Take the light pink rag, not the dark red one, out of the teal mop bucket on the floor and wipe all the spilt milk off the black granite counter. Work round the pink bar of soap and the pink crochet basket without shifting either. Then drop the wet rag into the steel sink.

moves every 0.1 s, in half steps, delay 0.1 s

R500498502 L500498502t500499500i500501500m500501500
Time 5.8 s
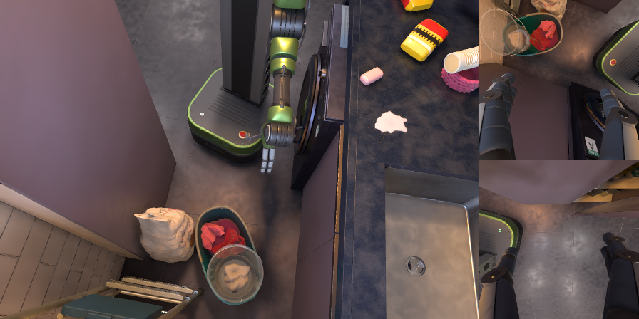C566 R352778504488599490401489509126t500425646i512574647m488574647e421690524 L528778379491599490491509599126t500575645i512426647m488426647e539689447

L495492495498502500500t500491500i500509500m500509500
L485482487495502503500t500488500i500512500m500512500
L466466471489504507500t500489500i500511500m500511500
L449452459486506510500t500489500i500511500m500511500
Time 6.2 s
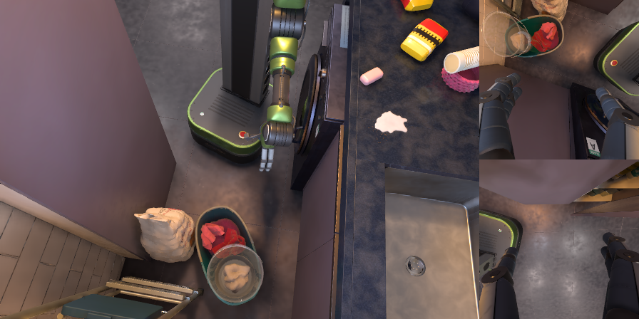C566 R352778504488599490401489509126t500425646i512574647m488574647e421690524 L526777377490599488492511599113t500566646i512436647m488436647e539689447

L435438446482510511500t500489500i500511500m500511500
L427430438479510513500t500489500i500511500m500511500
L424424434477512514500i500504500m500504500
L422424433477512516500t500493500i500506500m500506500
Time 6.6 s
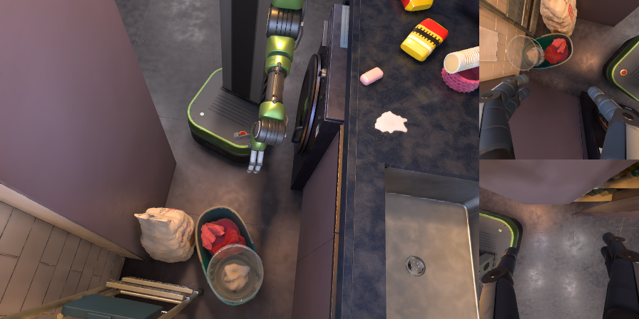C566 R352778504488599490401489509126t500425646i512574647m488574647e421690524 L515766368483596478496522598088t500553646i512448647m488448647e537689446

L420422433477512516500t500498500i500503500m500503500
L420424433477510516500t500497500i500504500m500504500
L422424433477510516500t500491500i500506500m500506500
L422424433477510516500t500480498i500514499m500514499
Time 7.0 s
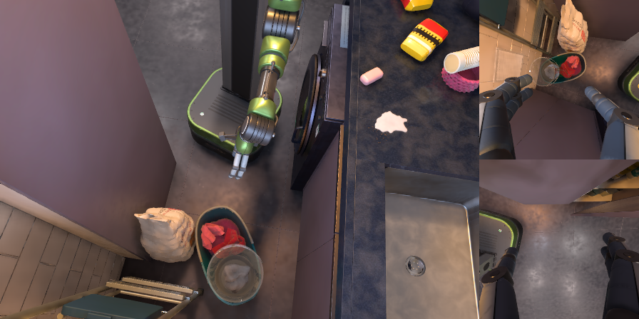C566 R352778504488599490401489509126t500425646i512574647m488574647e421690524 L500752355472590466500535594081t500549646i512451647m488451647e534687442

L424426434477512514500t500495500i500504500m500504500
L427430438479510513500t500506500i500497500m500497500
L440440449482510511500
L456454462486506510500t500508500
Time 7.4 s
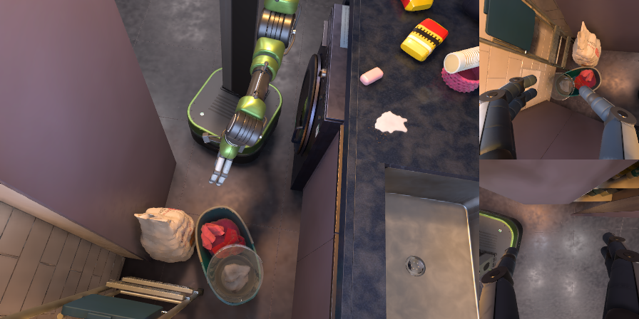C566 R352778504488599490401489509126t500425646i512574647m488574647e421690524 L486740343463582457503547588070t500543646i512456647m488456647e530684436

L474472478491504506500
hold
hold
hold
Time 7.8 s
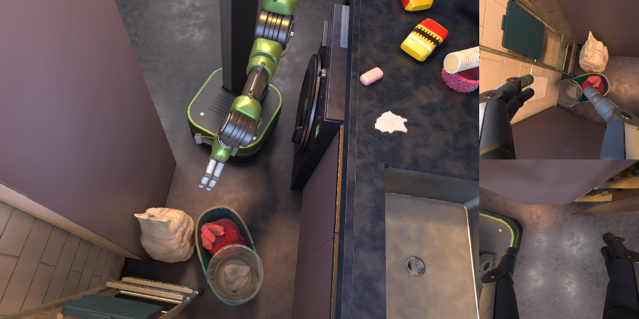C566 R352778504488599490401489509126t500425646i512574647m488574647e421690524 L481735339459579454503552586077t500548646i512453647m488453647e528682432

hold
hold
hold
L503498503
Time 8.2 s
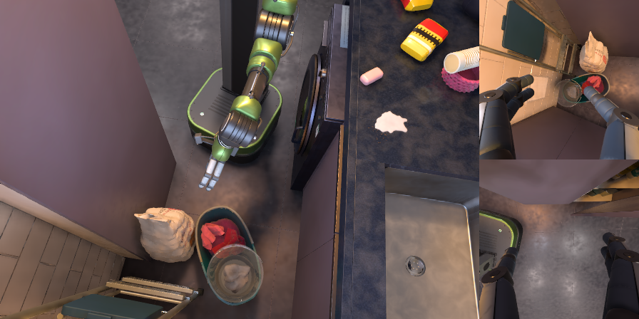C566 R352778504488599490401489509126t500425646i512574647m488574647e421690524 L481735339459579454503552586078t500548646i512453647m488453647e528682432

hold
hold
hold
R502500500
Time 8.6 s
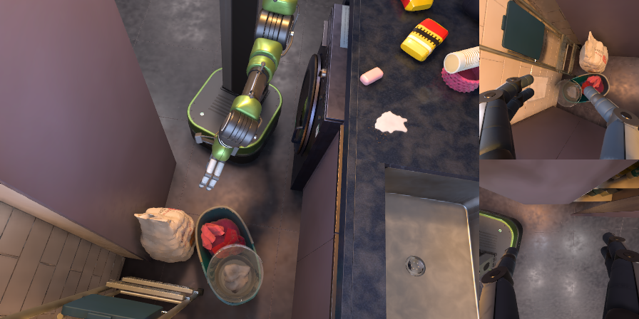C566 R352778504488599490401489509126t500425646i512574647m488574647e421690524 L481735339459579454503552586078t500548646i512453647m488453647e528682433

R502504500 L502502501
R502510501e500512500 L502510501e499510496
R502520501e500522500 L502520501e499520496
R502530501e500534500 L502530501e499532496
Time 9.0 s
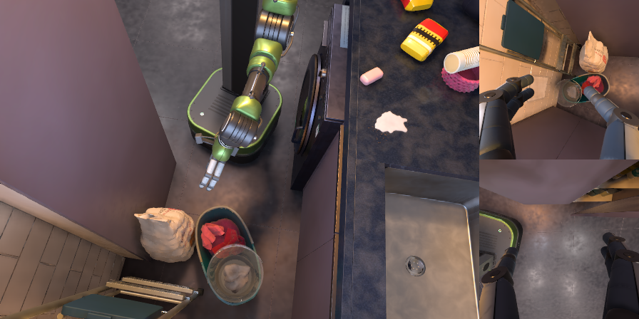C566 R352780504488599490401489509126t500425646i512574647m488574647e420690524 L481736339459579454503552586078t500548646i512453647m488453647e528683433

R500536502e500540500 L500536500e499538496
R500546502e498546499 L500546500e499546496
R500554502e496550499 L500554502e500550498
R502562500e494550499 L502562501e500550498
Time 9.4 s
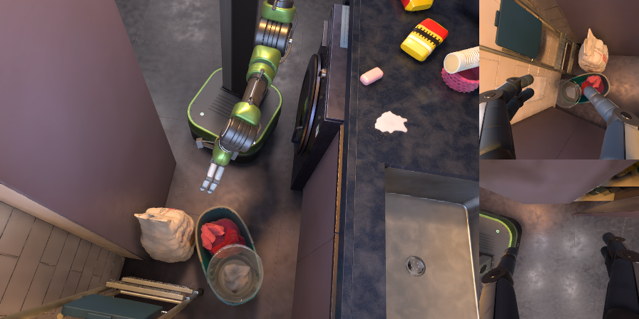C566 R352787504488599490401489509126t500425646i512574647m488574647e421697524 L481743339459579454503552586078t500548646i512453647m488453647e528689432

R502558500e496550499 L502560501e500550498
R502552500e498550499 L502554501e500550498
R500548502e500550500 L502548501e500550498
R500548502e500550500 L502546501e500550498
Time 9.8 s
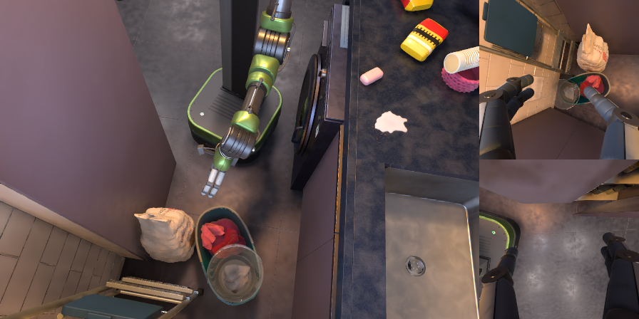C566 R352797504488599490401489509126t500425646i512574647m488574647e420706524 L481754339459579454503552586078t500548646i512453647m488453647e528698432

R502550501e498550500 L502548501e500550498
R502550501e498550499 L500550502e500550498
R502548501e500550500 L500548502e500550498
R500550502e498550499 L500550502e500550498
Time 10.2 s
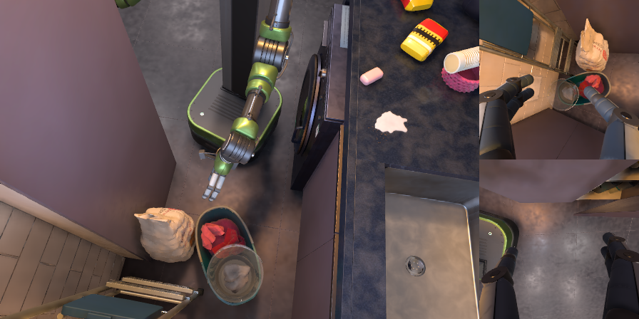C566 R352806504488599490401489509126t500425646i512574647m488574647e420715524 L481763339459579454503552586078t500548646i512453647m488453647e528707432

R500548500e498550500 L502548501e500550498
R500548500e500550500 L502548501e500550498
R502550500e500550500 L502550501e500550498
R502550501e500550500 L500550502e500550498
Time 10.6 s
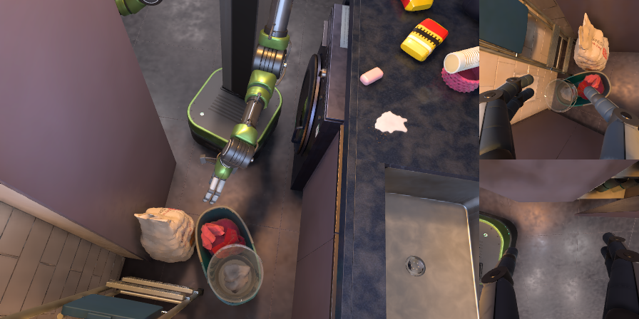C566 R352815504488599490401489509126t500425646i512574647m488574647e420724524 L481772339459579454503552586078t500548646i512453647m488453647e528717433

R502548501e500550500 L500548502e500550498
R500550502e498550500 L500550502e500550498
R500550502e498550500 L502548501e500550498
R500548502e500550500 L502548501e499550496
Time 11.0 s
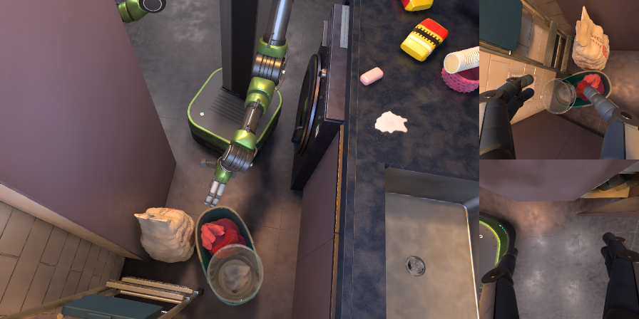C566 R352825504488599490401489509126t500425646i512574647m488574647e420733524 L481781339459579454503552586078t500548646i512453647m488453647e528726433

R500548500e500550500 L502548500e499550496
R502550500e500552500 L500552500e499550496
R502552500e498552499 L500552500e500550498
R502548501e500552500 L500548502e500550498
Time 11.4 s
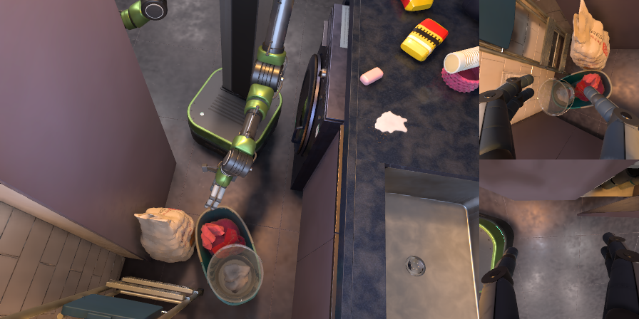C566 R352834504488599490401489509126t500425646i512574647m488574647e420742524 L481790339459579454503552586078t500548646i512453647m488453647e528735432

R500548502e500550500 L502546501e500550498
R500550502e498550500 L502550501e500550498
R500550500e498550500 L502550501e500550498
R502548500e500550500 L500550502e500550498
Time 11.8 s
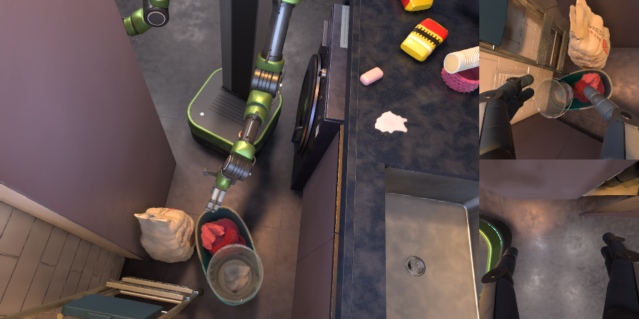C566 R352843504488599490401489509126t500425646i512574647m488574647e420751524 L481799339459579454503552586078t500548646i512453647m488453647e528744432

R502548500e500550500 L500550502e500550498
R502550501e500550500 L500550502e500550498
R500550502e498550500 L502550501e500550498
R500548502e498550500 L502548500e500550498
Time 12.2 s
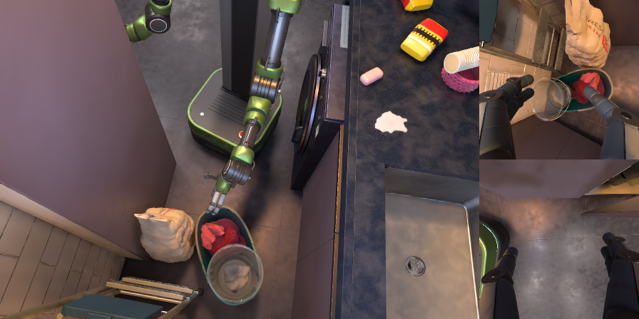C566 R352852504488599490401489509126t500425646i512574647m488574647e420760524 L481808339459579454503552586078t500548646i512453647m488453647e528753433

R500544500e500550500 L502542500e500550498
R500536500e504552501 L500536500e500550498
R502528500e504542501 L500528502e500540498
R500518502e502528500 L500518502e500526498
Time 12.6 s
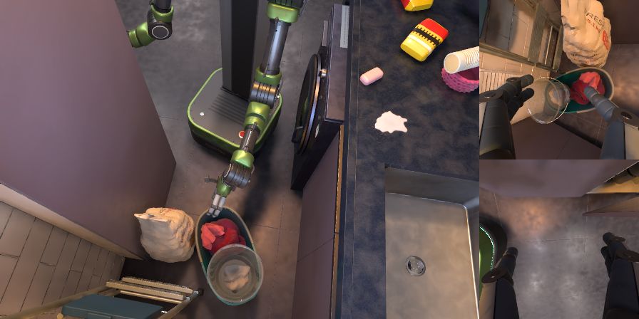C566 R352859504488599490401489509126t500425646i512574647m488574647e420769524 L481816339459579454503552586078t500548646i512453647m488453647e528762432

R500510502
L502504501
hold
R502500500
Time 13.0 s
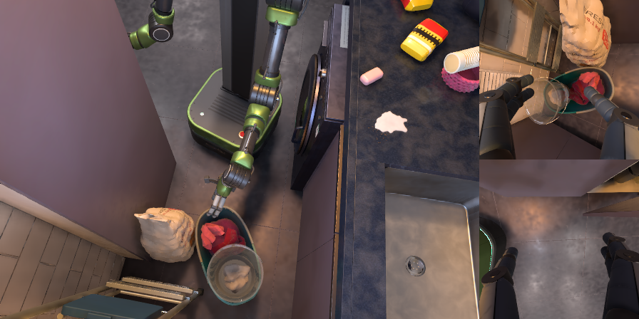C566 R352861504488599490401489509126t500425646i512574647m488574647e421773524 L481817339459579454503552586078t500548646i512453647m488453647e528765432

hold
hold
hold
R500502502 L500502500
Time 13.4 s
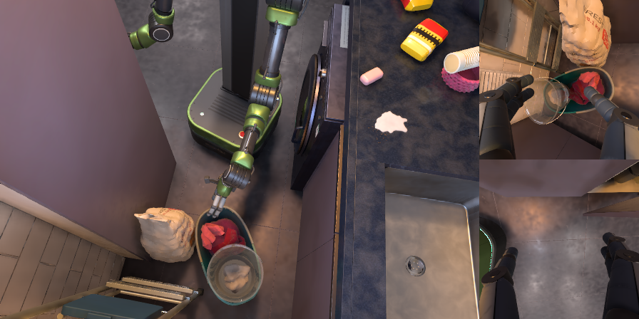C566 R352861504488599490401489509126t500425646i512574647m488574647e421773524 L481818339459579454503552586078t500548646i512453647m488453647e528765433

R500510502e498510500 L500508500e500508498
R500518500e498520500 L500518500e500518498
R500528500e500532500 L500528502e500530498
R500536500e500538500 L500536502e500538498
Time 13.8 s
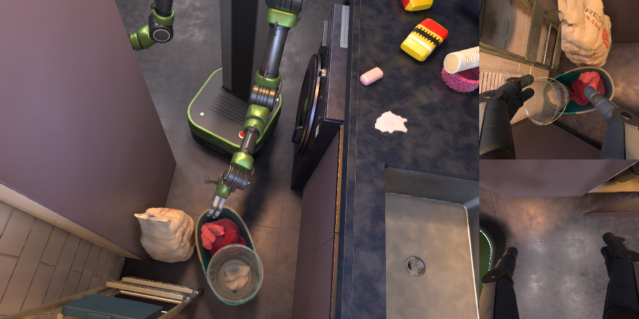C566 R352863504488599490401489509126t500425646i512574647m488574647e421774524 L481820339459579454503552586078t500548646i512453647m488453647e528766432

R502544501e500546500 L502544501e500544498
R502552501e498548499 L502552501e500548498
R502560500e494548499 L502560501e500550498
R500560500e494548499 L500560502e500550498
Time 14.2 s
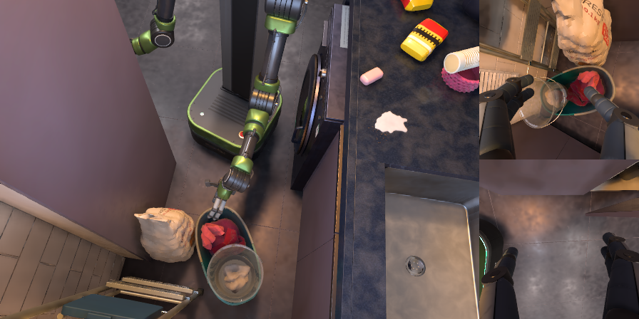C566 R352872504488599490401489509126t500425646i512574647m488574647e421781524 L481828339459579454503552586078t500548646i512453647m488453647e528774432

R500554500e496550499 L500554502e500550498
R500552502e498550500 L500550500e500550498
R500550502e498550500 L502550500e500550498
R500548500e500550500 L502548500e500550498
